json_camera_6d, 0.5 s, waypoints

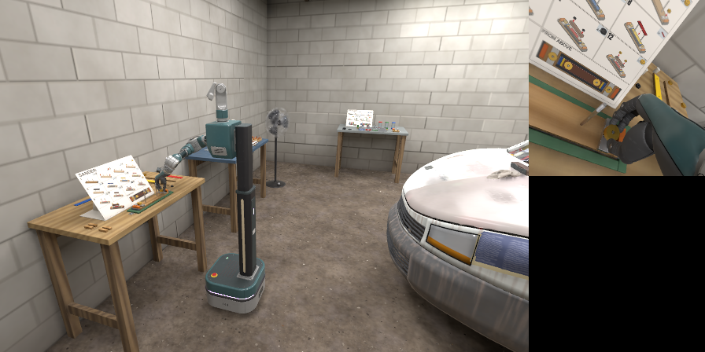R -696 88 1929, 1 95 31, -90 -13 42, 18, tips 14 30 124, 24 65 125, 5 62 125, -10 40 60, -21 40 54. Base. Camera 768, 0 -94 -33
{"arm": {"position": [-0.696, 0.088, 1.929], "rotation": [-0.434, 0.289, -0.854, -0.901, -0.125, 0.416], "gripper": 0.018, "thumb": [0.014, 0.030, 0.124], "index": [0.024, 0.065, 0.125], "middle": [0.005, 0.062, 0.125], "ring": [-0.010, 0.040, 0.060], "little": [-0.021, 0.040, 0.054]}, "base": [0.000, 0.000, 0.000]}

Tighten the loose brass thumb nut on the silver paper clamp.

{"arm": {"position": [-0.698, 0.089, 1.926], "rotation": [-0.965, 0.092, -0.245, -0.262, -0.311, 0.914], "gripper": 0.003, "thumb": [0.018, 0.050, 0.117], "index": [0.023, 0.056, 0.123], "middle": [0.005, 0.055, 0.122], "ring": [-0.010, 0.041, 0.057], "little": [-0.021, 0.041, 0.051]}, "base": [0.000, 0.000, 0.001]}
